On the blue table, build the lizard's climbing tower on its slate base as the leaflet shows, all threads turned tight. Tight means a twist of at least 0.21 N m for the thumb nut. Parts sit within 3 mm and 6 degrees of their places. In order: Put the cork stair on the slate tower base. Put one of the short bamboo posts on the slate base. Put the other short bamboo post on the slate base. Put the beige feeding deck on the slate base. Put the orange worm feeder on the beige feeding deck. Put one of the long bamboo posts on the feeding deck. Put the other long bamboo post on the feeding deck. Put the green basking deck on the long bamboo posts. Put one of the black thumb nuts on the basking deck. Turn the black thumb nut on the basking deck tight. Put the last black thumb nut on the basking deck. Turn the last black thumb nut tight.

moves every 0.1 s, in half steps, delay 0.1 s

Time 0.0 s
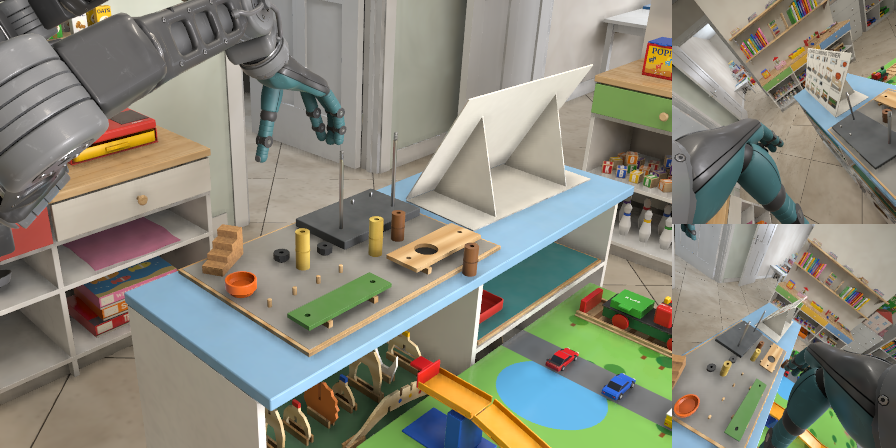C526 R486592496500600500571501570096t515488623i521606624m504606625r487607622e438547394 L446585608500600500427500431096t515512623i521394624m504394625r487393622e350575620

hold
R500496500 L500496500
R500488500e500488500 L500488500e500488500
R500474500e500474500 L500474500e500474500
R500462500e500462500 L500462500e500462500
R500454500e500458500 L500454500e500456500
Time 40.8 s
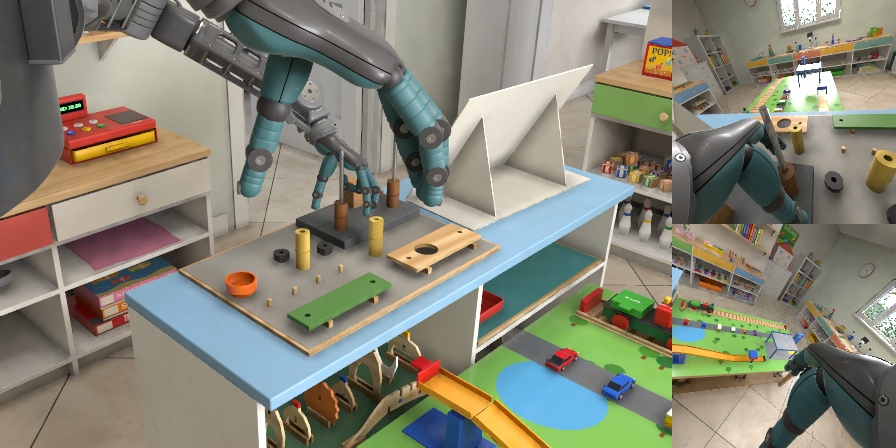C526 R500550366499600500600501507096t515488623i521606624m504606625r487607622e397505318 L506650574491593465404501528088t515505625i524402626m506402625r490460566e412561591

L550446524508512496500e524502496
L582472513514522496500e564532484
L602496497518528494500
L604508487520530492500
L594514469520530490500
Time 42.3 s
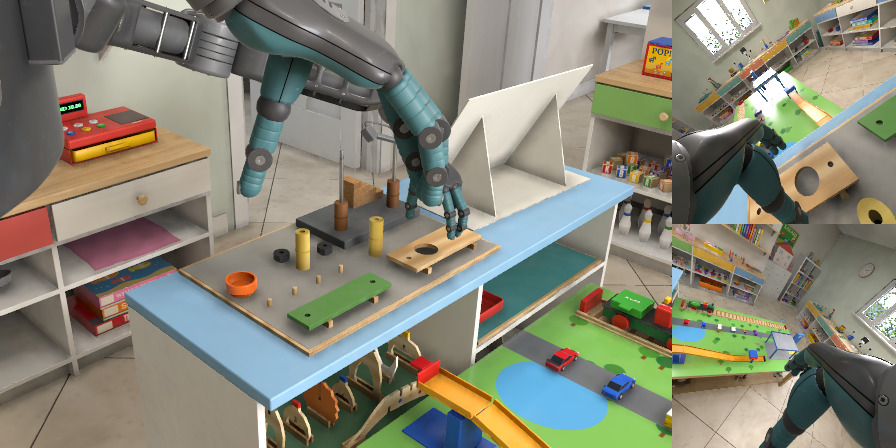C526 R500550366499600500600501507096t515488623i521606624m504606625r487607622e397506318 L546649554500600500431500573088t515505625i524402626m506402625r490460566e446575574

hold
L500520500t500498500i500501500m500501500
L500540500498500500500t500491501i500504501m500505500r500499498
L498550498t500497500i500501500m500502500r500499500
L498544500t500490501i499505501m500506500r500500498
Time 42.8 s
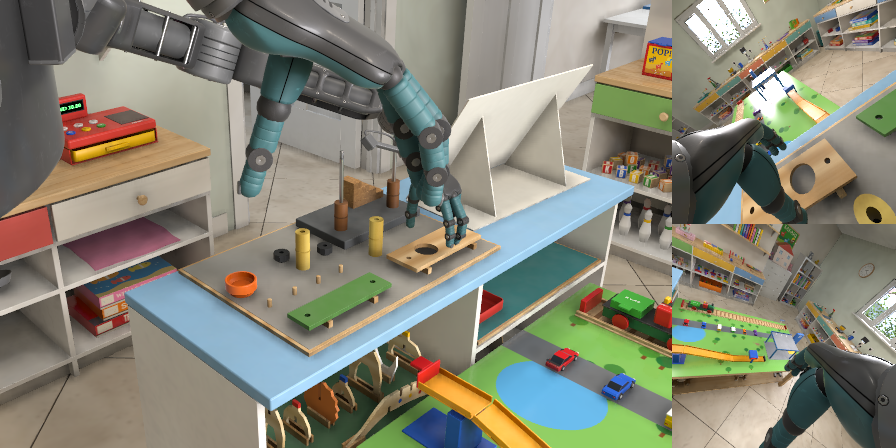C526 R500550366499600500600501507096t515488623i521606624m504606625r487607622e397506318 L546655554500600499431501573081t516500625i524404626m506404625r490460565e447577573

L500536500t499504499i500499499m500499500r500500501
L500528500
L500516500m500497500
hold
Lt500501500
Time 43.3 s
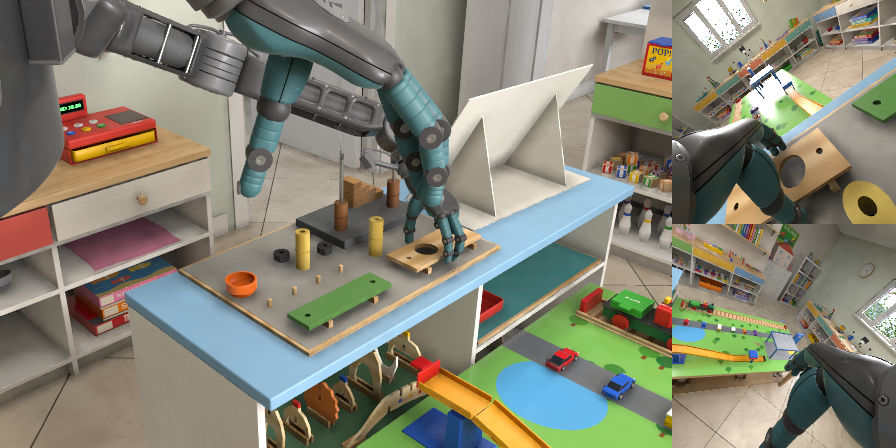C526 R500550366499600500600501507096t515488623i521606624m504606625r487607622e397506318 L546662554500600499431501573084t515502624i524404625m506404625r490459566e449581569

hold
Lt500495500i500506500m500505500
hold
Li500506500m500505500
Lt500496500i500506500m500505500
Lt500495500i500506500m500505500
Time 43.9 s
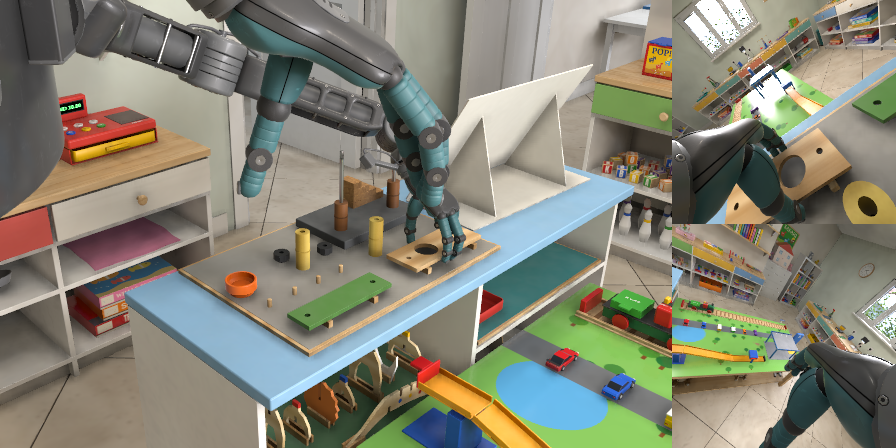C526 R500550366499600500600501507096t515488623i521606624m504606625r487607622e397506318 L546662554500600499431501573073t515498624i524410625m506409625r490459566e449581569

Li500506500m500505500
Lt500499500i500501500m500500499
Lt501486500i499507500m500506499r500500499
Lt502471498i499513500m500512498r500500497
Lt503461494i498519498m500518497
L502494500r500500497
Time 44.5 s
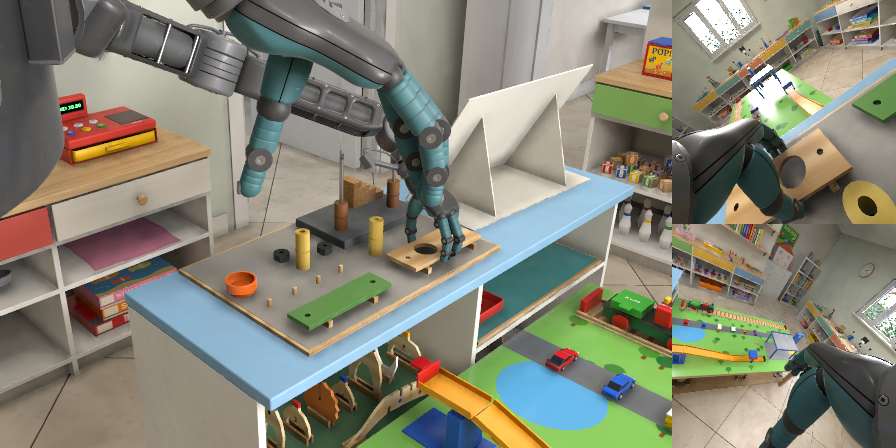C526 R500550366499600500600501507096t515488623i521606624m504606625r487607622e397506318 L546662554500600499431501573067t515495624i524413625m506413625r490459564e449581569

L502462500t502462494i499521498m499519497r500500497
L500426502
L492408512t502462493r500500497
L480406520e468452544
L464412534r500499497e456448548
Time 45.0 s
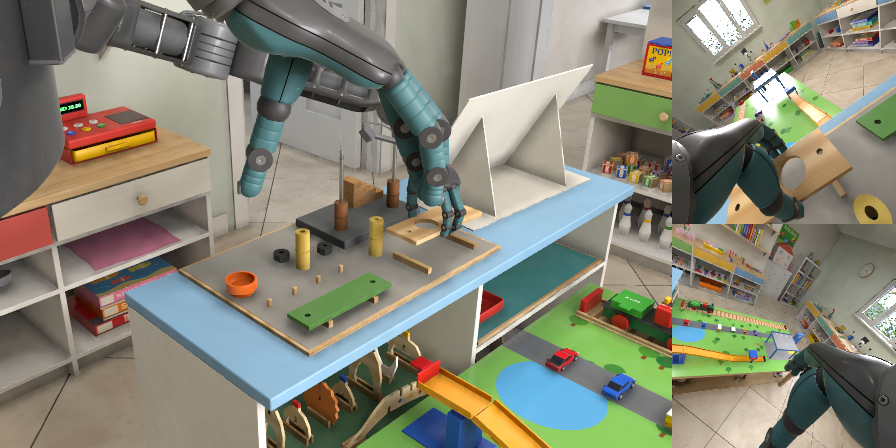C526 R500550366499600500600501507096t515488623i521606624m504606625r487607622e397506318 L545647555500600500431501573066t515495625i524414625m506414625r490459560e445576575

L452416548
L444422556
L442422556r500499498
L442424556
L440424558500500502500
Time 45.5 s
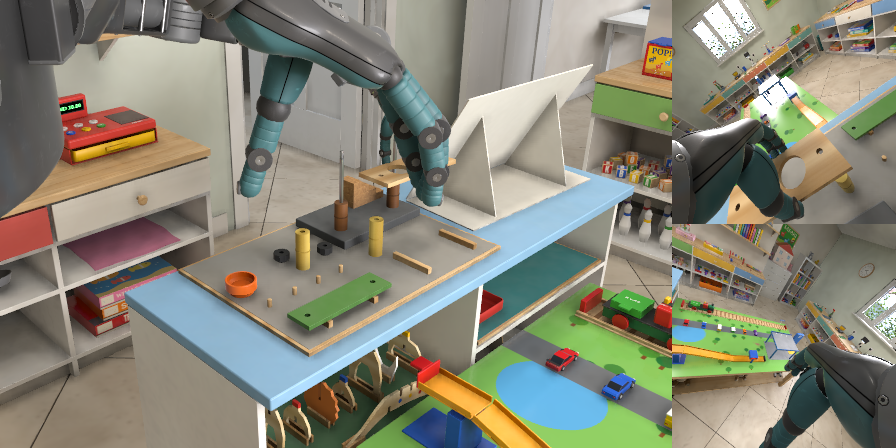C526 R500550366499600500600501508096t515488623i521606624m504606625r487607622e397506318 L532626568501600500431501573066t515494624i524414625m506414625r490458556e431563586

L440424558
L442430556
L452462548
L464498536
L482522518
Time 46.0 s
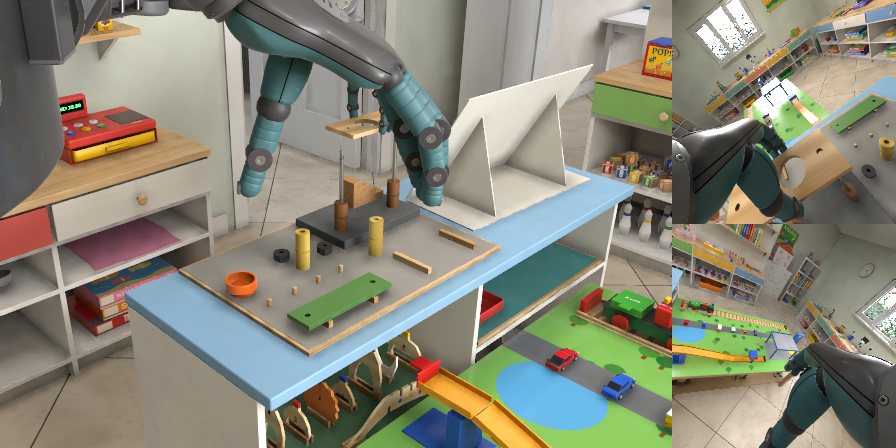C526 R500550367499600500600501507096t515488623i521606624m504606625r487607622e397506318 L518611582500600500431500573066t515494624i524414625m506414625r490457556e416553592

L494528506
L500520500
hold
hold
hold
L500508498502500498500
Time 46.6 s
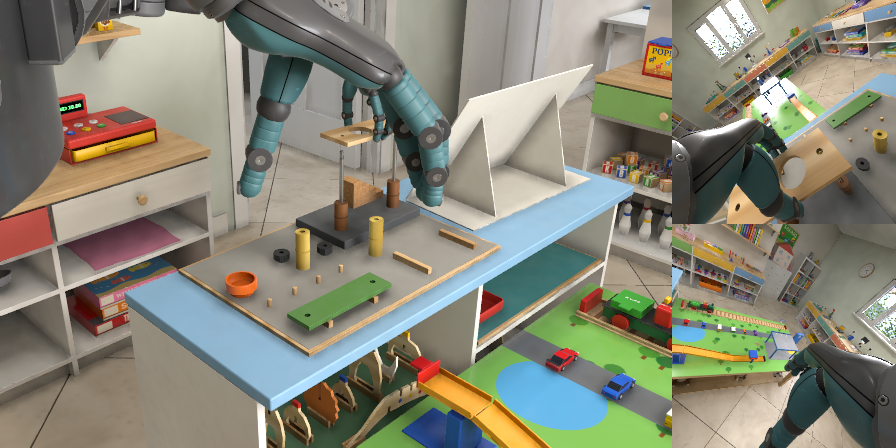C526 R500550366499600500600501507096t515488623i521606624m504606625r487607622e397506318 L516615583500600500431500573066t515494624i524414625m506414625r490457556e414553592

L500516498504500496500
L500524498
L500524500
L500526500
L500526500
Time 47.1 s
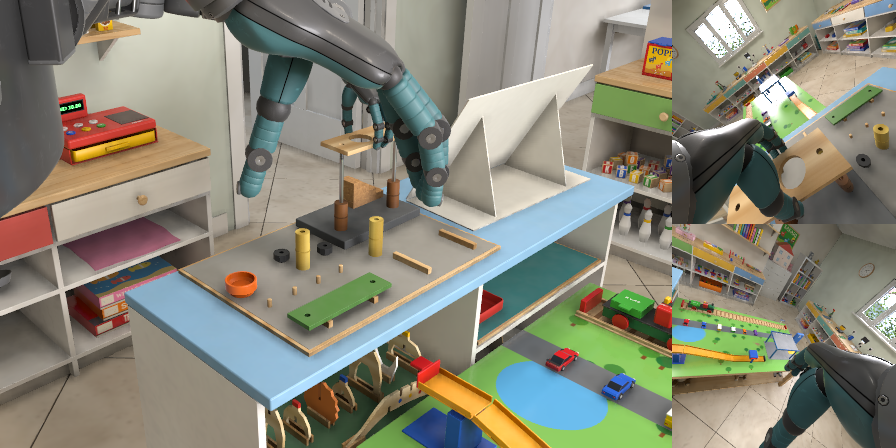C526 R500550366499600500600501507096t515488623i521606624m504606625r487607622e397506318 L516620583501600501431500573066t515494624i524414625m506414625r490457556e414554592

L500526500
L500522500
L500514500
hold
hold
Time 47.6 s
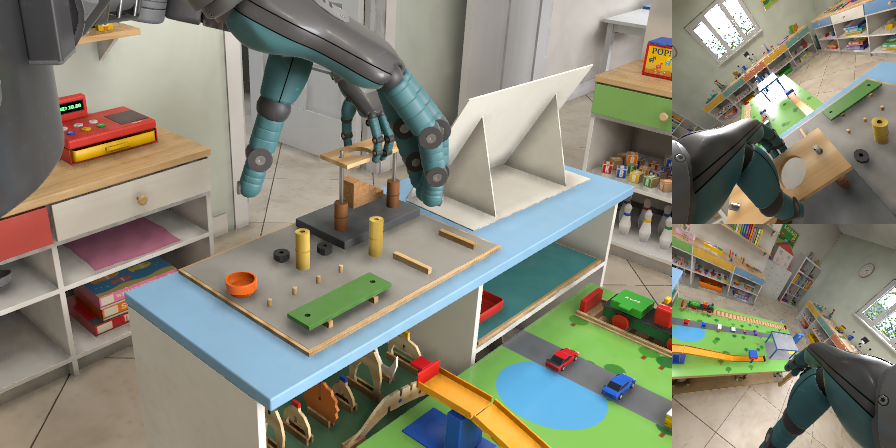C526 R500550366499600500600501507096t515488623i521606624m504606625r487607622e397506318 L516626583501600501431500573066t515494624i524414625m506414625r490457556e415555592

hold
L500536500
L500572500
L500588498
L500578500e518524492
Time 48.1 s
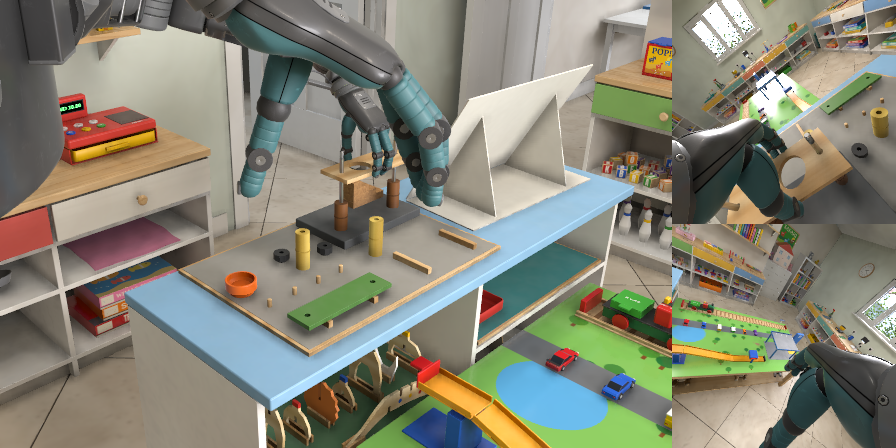C526 R500550366499600500600501507096t515488623i521606624m504606625r487607622e397506318 L516633583501600501431500573066t515494624i524414625m506414625r490457556e417558591

L500558502
L500534502
L500516500
L500506500502498500500
hold
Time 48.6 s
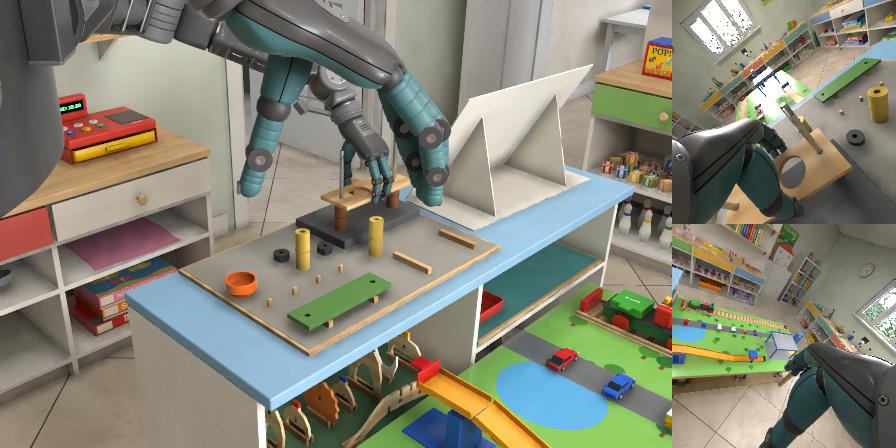C526 R500550366499600500600501507096t515488623i521606624m504606625r487607622e397506318 L516646583502600501431500572066t515494624i524414625m506414625r490457556e420563590

hold
Lt502471497i498515499m500514498
Lt500490500i499505500m500505500
Lt500501500i500499500m500499500
Lt500503500i501497500m500497500
Lt500504500i500495500m500495500
Lt500508500i500490500m500490500r500501504
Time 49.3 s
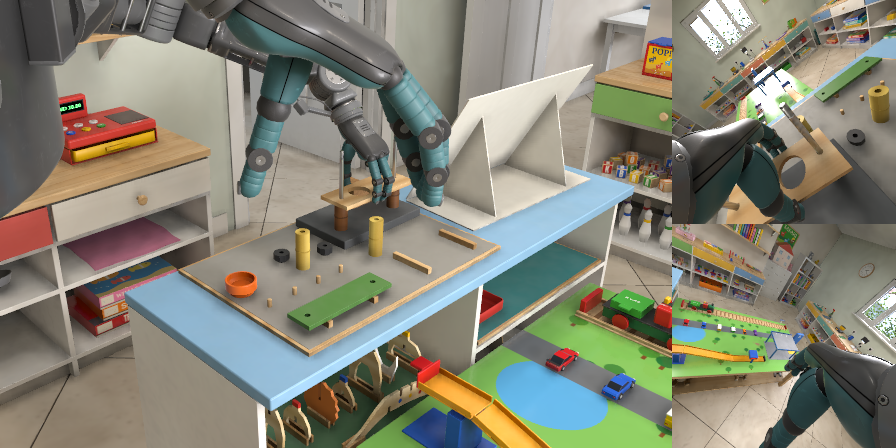C526 R500550366499600500600501507096t515488623i521606624m504606625r487607622e397506318 L516646583501600502431500572072t515498624i524411625m506411625r490457556e420563590

Lt500506500i500492500m500492500r500501505
Lt500503500i500496500m500496500r500500507
L500494500r500501506
L500472498r500501505
L500448498t501499500
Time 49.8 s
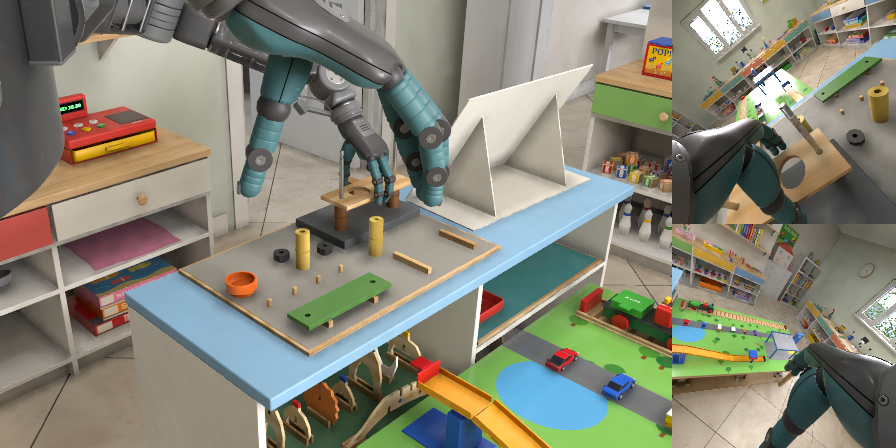C526 R500550366499600500600501507096t515488623i521606624m504606625r487607622e397506318 L516646583501600502430500572086t514504624i524403625m507403625r490459564e420563590

L500434500
L498430500
L496424498500502500500
L494422492498504500500
L472450468498516500500
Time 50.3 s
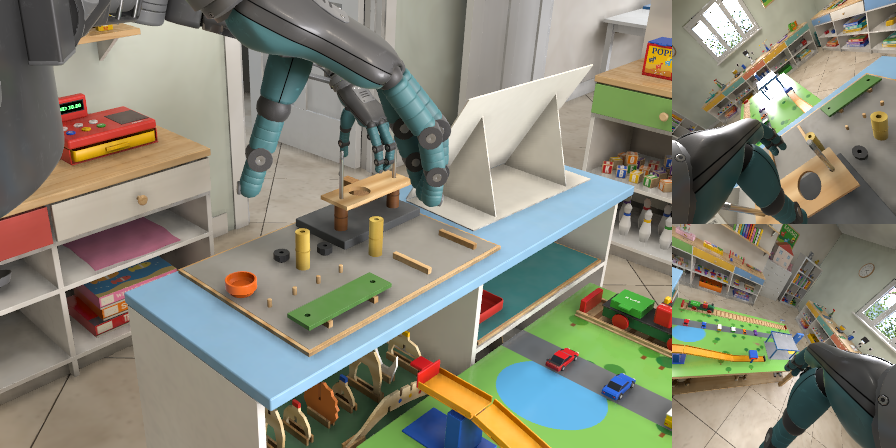C526 R500550366499600500600501507096t515488623i521606624m504606625r487607622e397506318 L516628583502600502431500573085t515503624i524403625m507403625r490459566e415556592

L448488440498530500500
L434516424498536502500
L434528424498536502500
L436530426500538502500
L434532426500538502500
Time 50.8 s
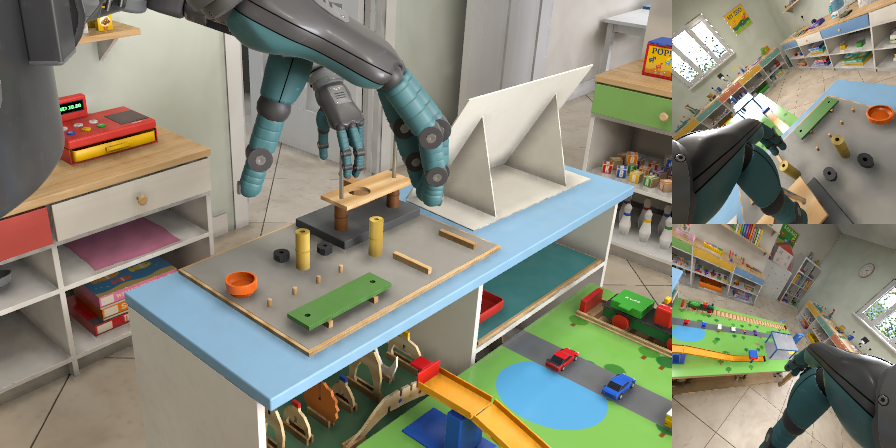C526 R500550366499600500600501507096t515488623i521606624m504606625r487607622e397506318 L501627566502600501453500588085t515503624i524403625m507403625r490459566e408550593

L434532426498538502500
L434532426498538502500
L434532426498536502500
L434532426498536502500
L434532424498538502500
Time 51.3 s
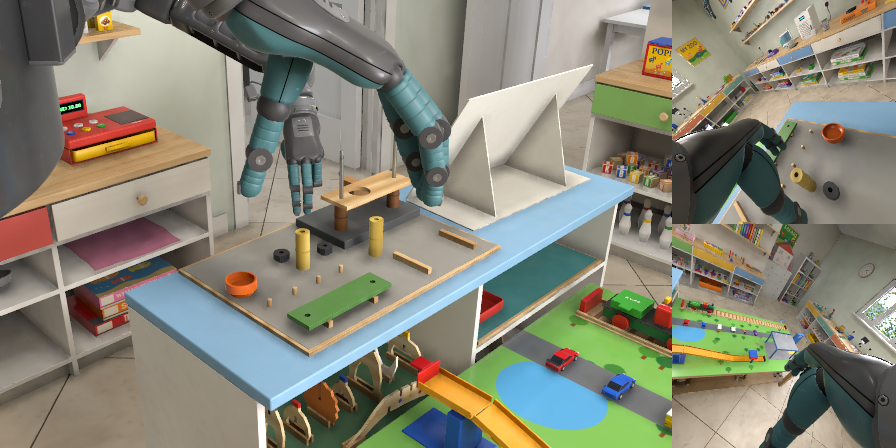C526 R500550366499600500600501507096t515488623i521606624m504606625r487607622e397506318 L486635549501600500482500598085t515503624i524403625m507403625r490459566e406549593

L436530424500538502500
L436530424500536502500
L436532428500536502500
L442538436500532502500
L454542448498526500500
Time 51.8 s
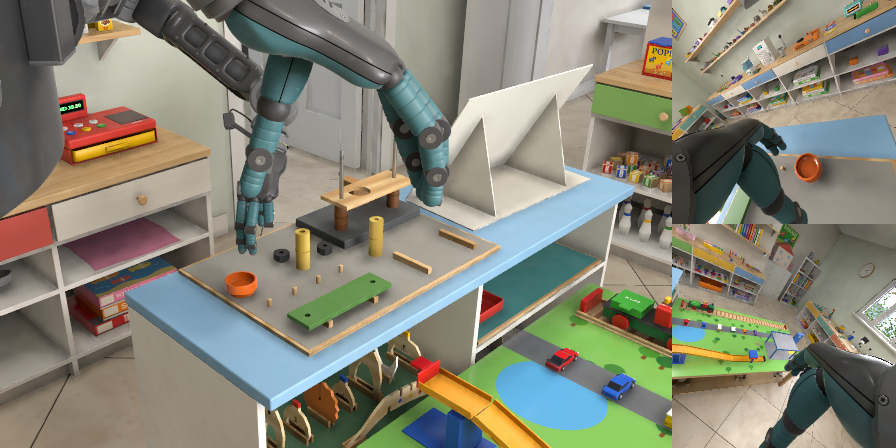C526 R500550366499600500600501507096t515488623i521606624m504606625r487607622e397506318 L467644528500600500519500598085t515503624i524403625m507403625r490459566e408553593

L474528470498516500500
L492510490
L500500500
hold
L500504500t500495500i500506500m500505500
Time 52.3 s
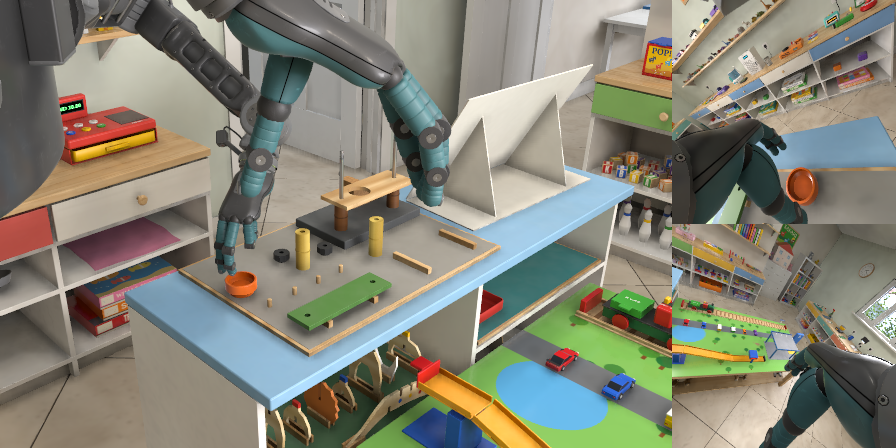C526 R500550366499600500600501507096t515488623i521606624m504606625r487607622e397506318 L462649522500600499528501596085t515503624i524403625m507403625r490459566e410558592

L500520500
L500538500t500495500i500505500m500505500e514514496
L500546498t500496500i500505500m500505500
L502544500t500499500i500502500m500501500
L500538500t500494500i499504500m500503499r500500499
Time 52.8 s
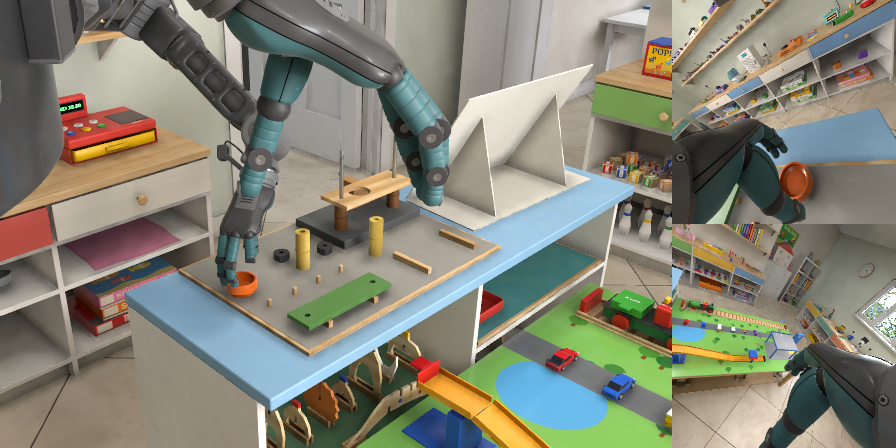C526 R500550366499600500600501507096t515488623i521606624m504606625r487607622e397505318 L462655522500600499528501596073t515497624i524410625m506409625r490459566e412561591

L498528500t500498500i500501500m500502500r500500501
L500514500502500500500t500494500i500504500m500504500r500501500
Lt499500500i500499500m500501500r500500501
Li500499500
L500500500t500502500
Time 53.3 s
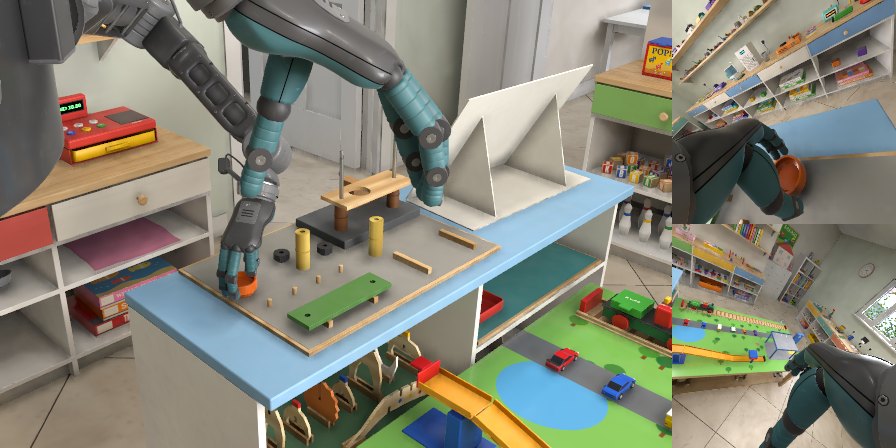C526 R500550366499600500600501507096t515488623i521606624m504606625r487607622e397505318 L462661522499600500528500596065t515493625i524413625m506413625r490460566e414564590

Lt500496500i500505500m500505500
hold
Li500505500m500505500
Lt500496500i500505500m500505500
Lt500496500i500505500m500505500
Lt500496500i500505500m500505500
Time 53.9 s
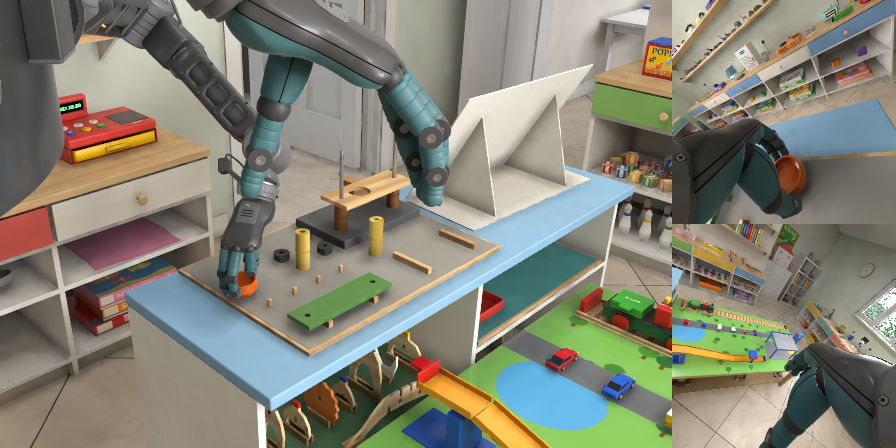C526 R500550366499600500600501507096t515488623i521606624m504606625r487607622e397505318 L462661522500600500528500596055t515489625i524419625m506419625r490460566e414564590

Lt500496500i500505500m500505500
Lt500499500i500501500m500501500
Lt500492499i500502500m500502499r500500499
Lt501485498i499505499m500505498r500500497
L500494500t501482497i499508499m500508498
L502462502500498500500r500500497
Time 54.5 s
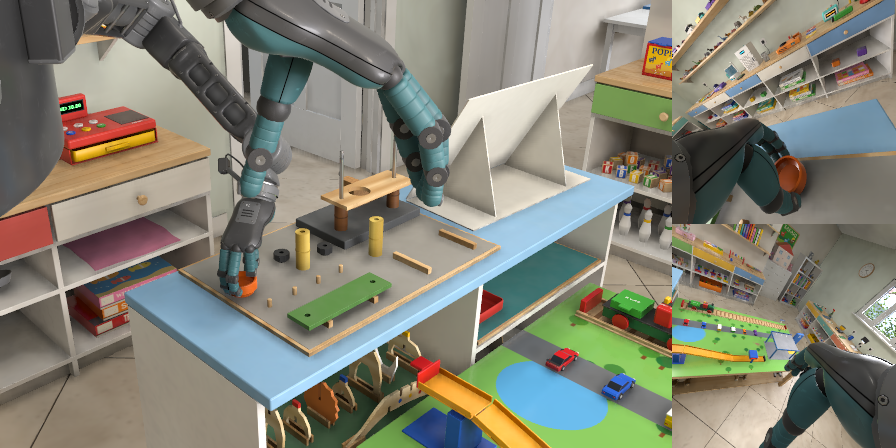C526 R500550366499600500600501507096t515488623i521606624m504606625r487607622e397505318 L462661522500600500528500596049t515486624i524422625m506422625r490459565e414564590

L508428508500494500500t501482497i499510498m500510498r500500497
L526416530500486500500
L544424550500476500500r500500497
L556432564500468500500i499509499r500500497
L560436570500464500500
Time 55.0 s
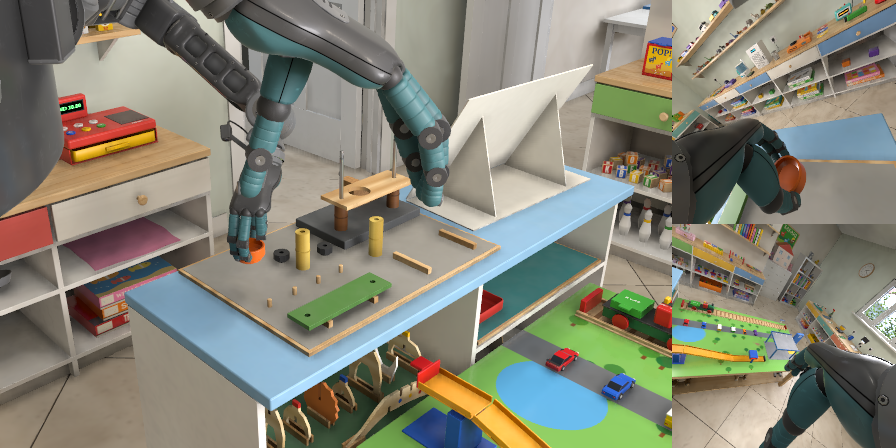C526 R500550366499600500600501507096t515488623i521606624m504606625r487607622e397505318 L467645528500600500519500598047t515485624i524423625m507423625r490459561e409555593

L562436572498464500500r500499497
L562438572500464500500
L562438572500464500500
L562438570500464500500r500499499
L562438572500464500500
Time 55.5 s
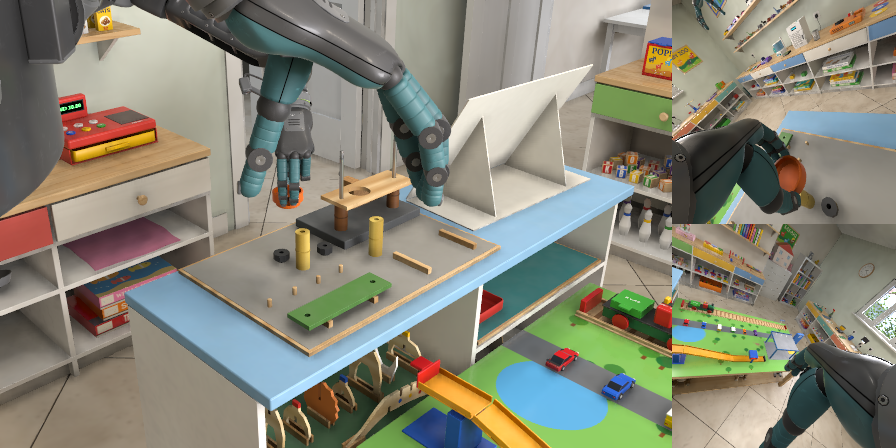C526 R500550366499600500600501507096t515488623i521606624m504606625r487607622e397505318 L481630544499600500489500599047t515485624i524423625m507423625r490458557e404547593

L562438572500464500500
L562438570500464498500
L562442570500464498500
L564448572502462500500
L564458574502462500500
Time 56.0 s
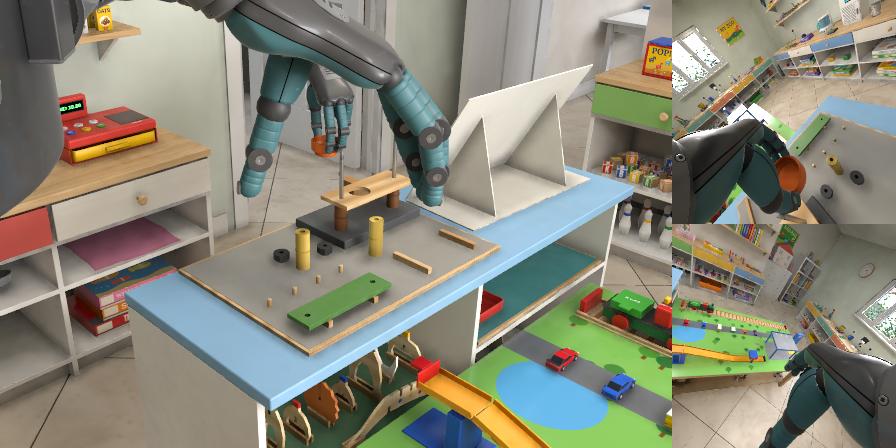C526 R500550366499600500600501507096t515488623i521606624m504606625r487607622e397505318 L498614563500600499458501591047t515485624i524423625m507423625r490458556e404546593

L562490570500464500500
L554528564500470500500
L534566538502482498500
L514592516502492498500
L500606502
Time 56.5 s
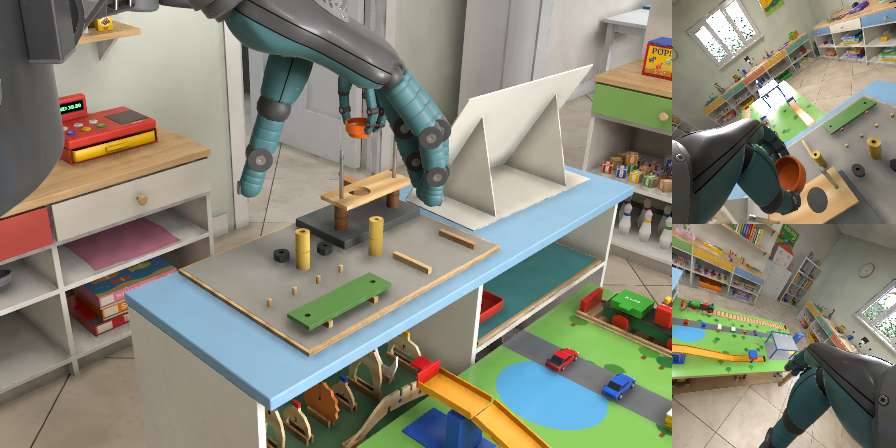C526 R500550366499600500600501507096t515488623i521606624m504606625r487607622e397505318 L514614581500600499432501573047t515485624i524423625m507423625r490458556e412552593

L498602500
L498574500e514518496
L498546500e510508498
L502518502
L500506500
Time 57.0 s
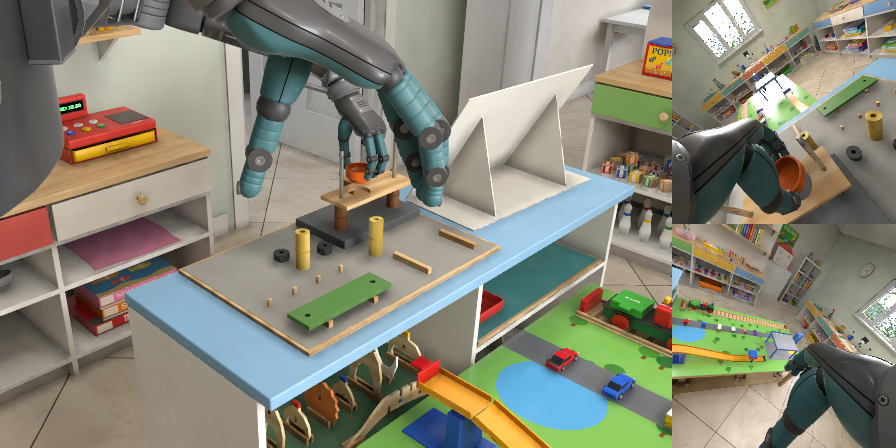C526 R500550366499600500600501507096t515488623i521606624m504606625r487607622e397506318 L514635581500600499431501572047t515485624i524423625m507423625r490458556e416558591

hold
hold
L500508500
L500516498
L500522498
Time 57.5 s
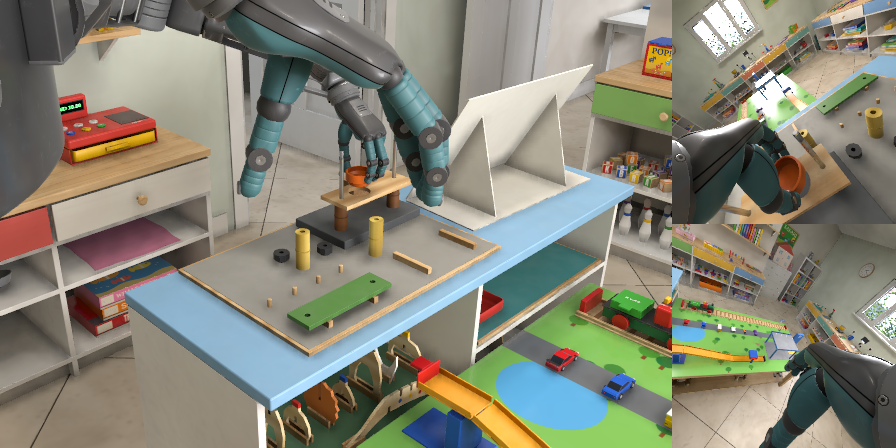C526 R500550366499600500600501507096t515488623i521606624m504606625r487607622e397506318 L514637582500600499431501572047t515485624i524423625m507423625r490458556e416558591

L502524500
L500524500
L500522500
L500514500
L500506500
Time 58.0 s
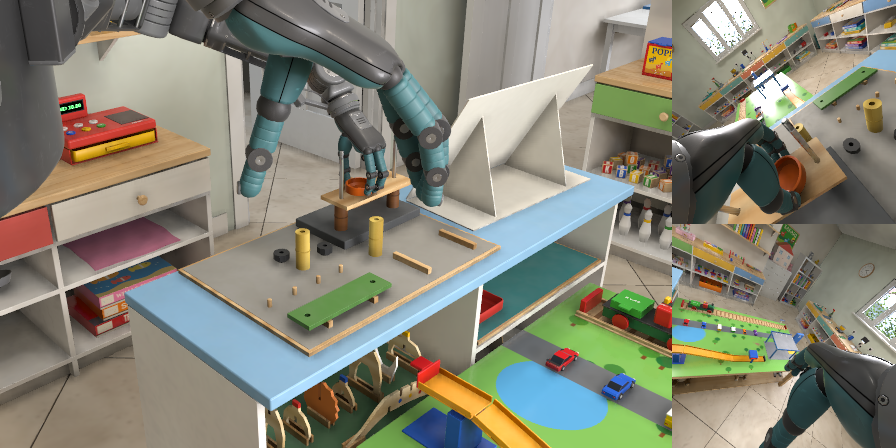C526 R500550366499600500600501507096t515488623i521606624m504606625r487607622e397506318 L514643581500600499431501572047t515485624i524423625m507423625r490458556e418561591

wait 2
Lt501491499i500505499m500505499
Lt501500500i500501500m500501500
Lt500502500i500498500m500498500
Lt500504500i500495500m500496500
Lt500508500i500490500m500490500r500501502
Lm500491500r500501505
Lt500504500m500492500r500501505
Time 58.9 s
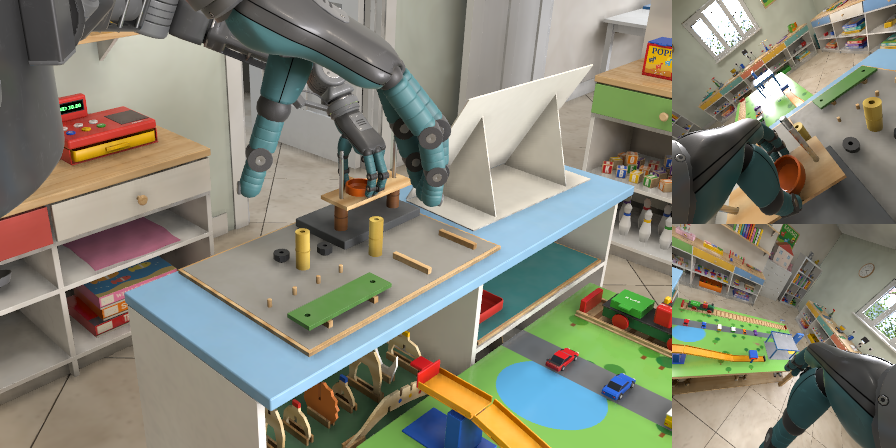C526 R500550366499600500600501507096t515488623i521606624m504606625r487607622e397506318 L514643581500600499431501572057t515490624i524418625m507418625r490458556e418561591

Li500499500r500501506
L502480500m500500501r500501505
L502446500m500502500r500501504
L494422492500504500500
L482422476500510502500
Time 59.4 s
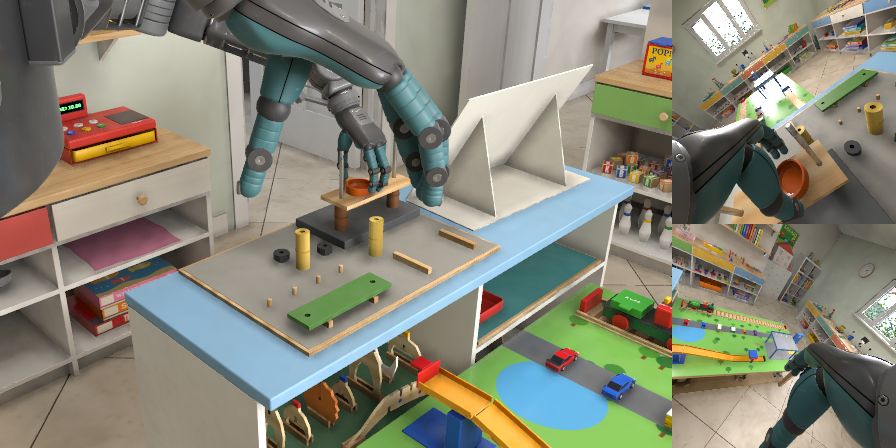C526 R500550366499600500600501507096t515488623i521606624m504606625r487607622e397506318 L514638581500600499431501572067t515494624i524413625m507412626r490460565e417559591

L466450452500518502500
L452486430500526500500
L441512416500532500500
L439522412500536500500
L439526414498536502500
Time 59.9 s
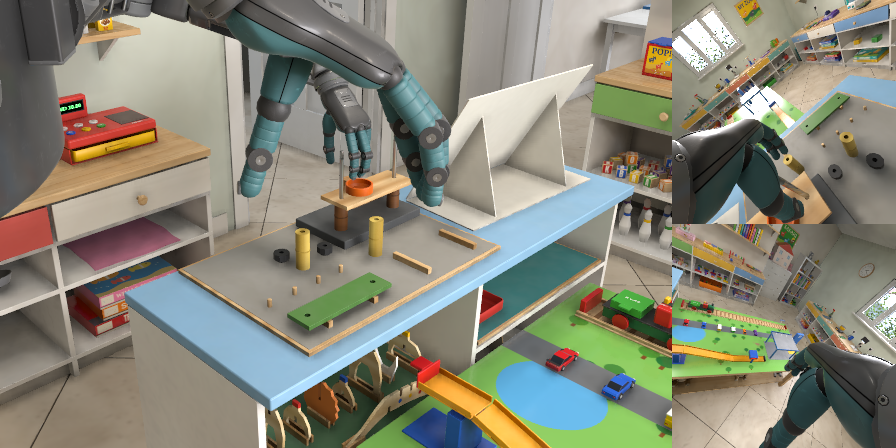C526 R500550366499600500600501507096t515488623i521606624m504606625r487607622e397506318 L504629568500600500445500584066t515494624i524413625m507413625r490460566e409552593

L439528414498534502500
L442532420498532500500
L450538432500528500500
L466534454500520500500
L486518478
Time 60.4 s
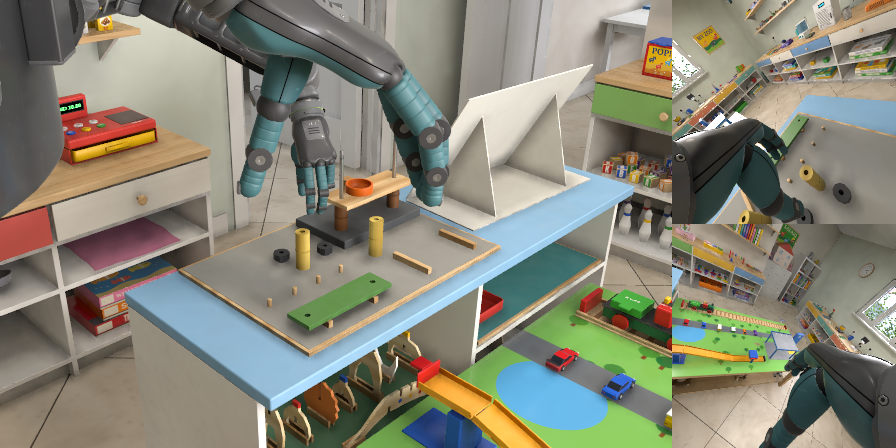C526 R500550366499600500600501507096t515488623i521606624m504606625r487607622e397506318 L489637547500600500472500596066t515494624i524413625m507413625r490460566e408552593

hold
hold
L500520500t500494500i500507500m500506500
L500538500498500502500t500488500i500513500m500512500
L500548500t500488500i500512500m500512500
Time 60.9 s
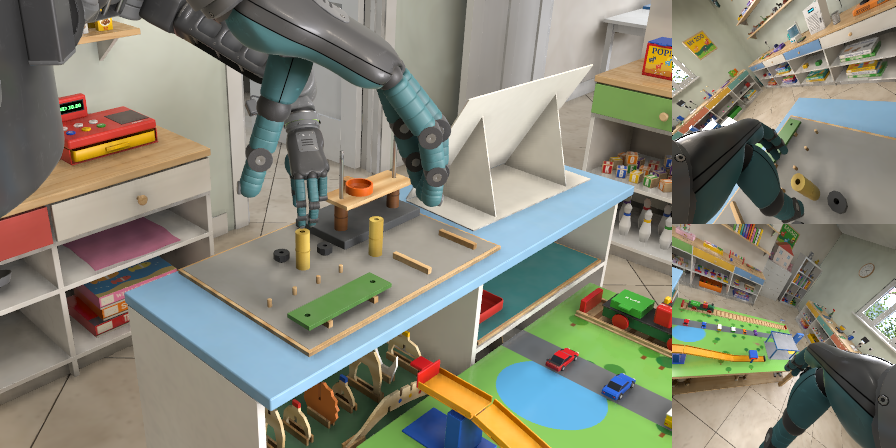C526 R500550366499600500600501507096t515488623i521606624m504606625r487607622e397506318 L488640544500600500476500597064t515493624i524414625m507414625r490460566e408553593

L502544500t500498500i500501500m500501500
L500538500t500494500i499502500m500502500r500500499
L500528500t500497500i500502500m500503500r500500501
L500516500i500504500
Lt500497500m500502500r500500501
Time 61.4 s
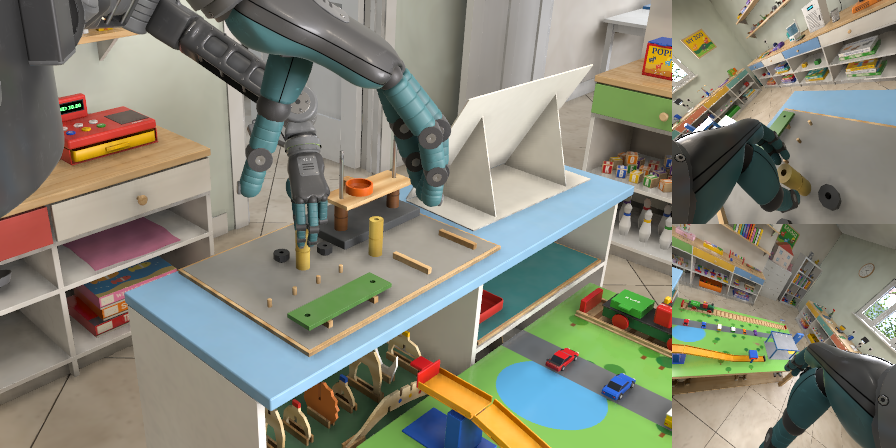C526 R500550366499600500600501507096t515488623i521606624m504606625r487607622e397506318 L488651544499600499476501597042t515481624i523425625m507424625r490460565e412559592

Lt500491498i500505499m500503499r500499498
Lt500498500i500501500m500501500r500500499
Lt500497500i500504500m500504500r500500501
Lt500499501i500503501m500504501r500500501
Lt500497500i500504500
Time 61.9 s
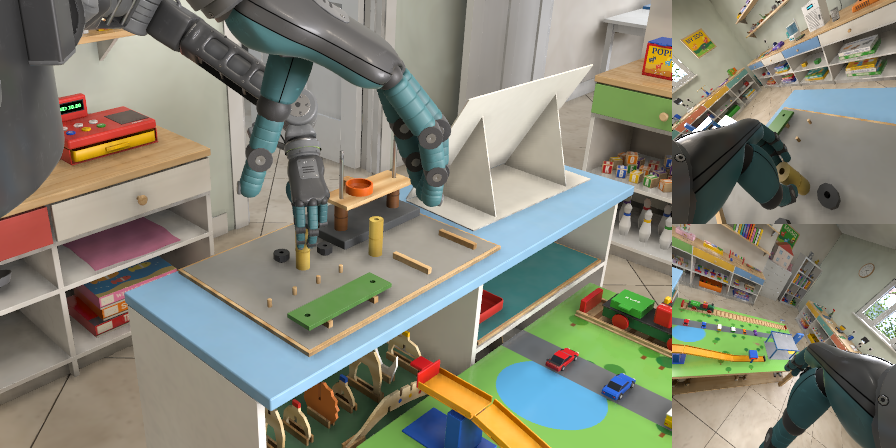C526 R500550366499600500600501507096t515488623i521606624m504606625r487607622e397506318 L488652544499600499476501597033t515476624i524429625m506428625r490460565e412559592

Lt500496500i500505500m500505500
Lt500496500i500506500m500505500
Lm500505500
Lt500496500i500505500m500505500
Lt500501500i500506500m500501500
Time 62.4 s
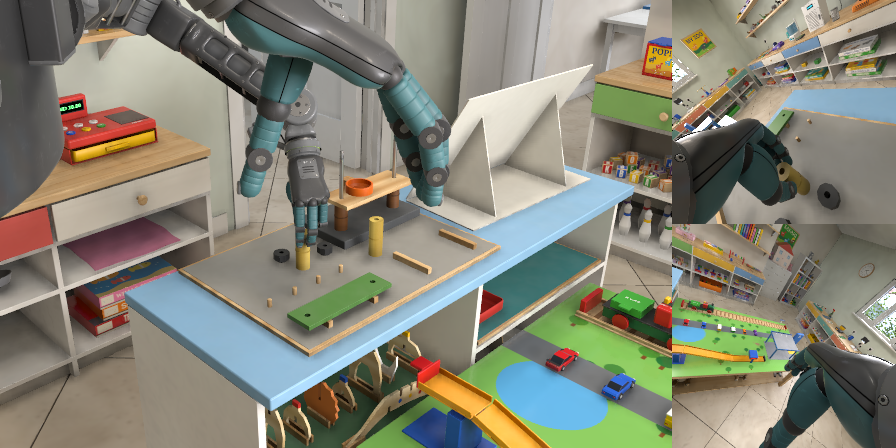C526 R500550366499600500600501507096t515488623i521606624m504606625r487607622e397506318 L488652544499600499476501597021t515472624i524436626m506435626r490460566e412559592

Lt500497499i500502499m500502499
Lt500491497i499503498m500504498r500500498
Lt501485496i499503498m500505498r500500497
Lt501489497m500504498
L500492500m499505498r500500497
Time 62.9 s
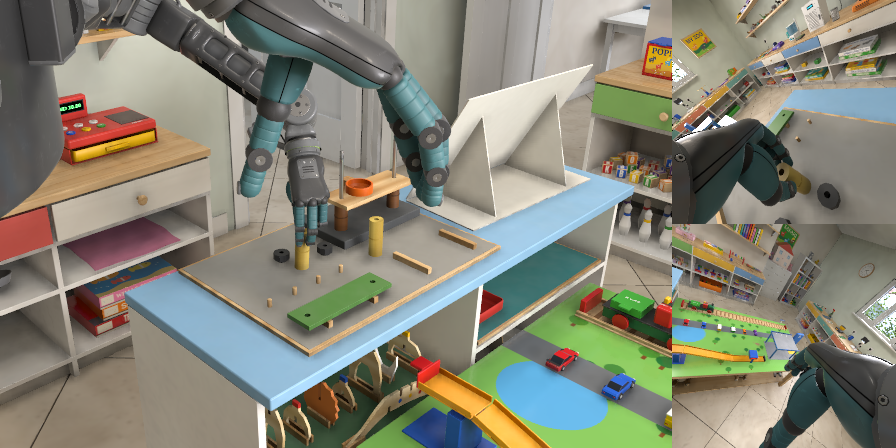C526 R500550366499600500600501507096t515488623i521606624m504606625r487607622e397506318 L488652544499600499476501597019t515471624i524438625m507437625r490459564e412559592

L500462500i499505499r500500497
L504426502
L516408506500498500500m500506498r500500497
L530406508500494500500
L550412514500492500500t501489497i499506498r500499497
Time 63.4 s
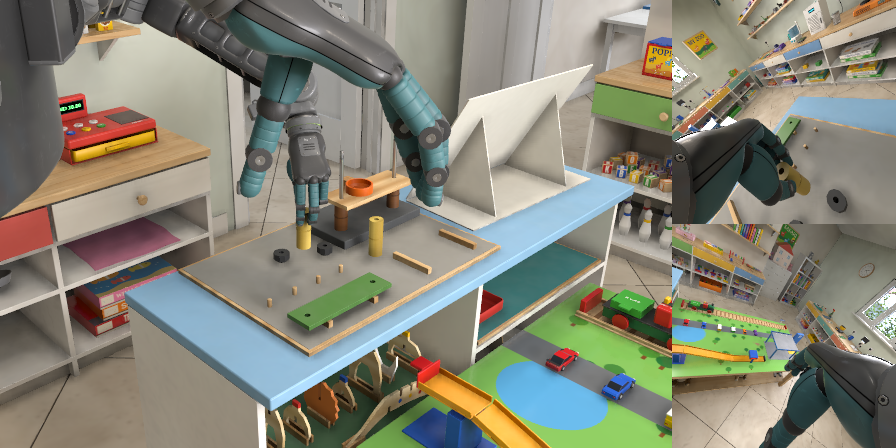C526 R500550366499600500600501507096t515488623i521606624m504606625r487607622e397506318 L489639544500600499476500597018t515470624i524438625m506437625r490459560e409554593

L564418522500488502500
L570418530500486502500r500499498
L564418540500486500500r500499498e524500498
L546416556500484500500e512486500
L526416568500484500500
